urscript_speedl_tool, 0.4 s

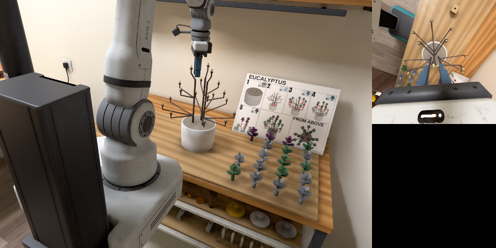R 57 276 929, -1 100 0, -7 0 100, 26. Base. Camera 1466, 3 48 88, 100 -5 0

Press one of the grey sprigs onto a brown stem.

speedl(in_tool([-0.005, -0.032, -0.109, -0.01, 0.00, -0.09]), a=5)
rq_move(188)
set_base([0.000, 0.000, 0.000])
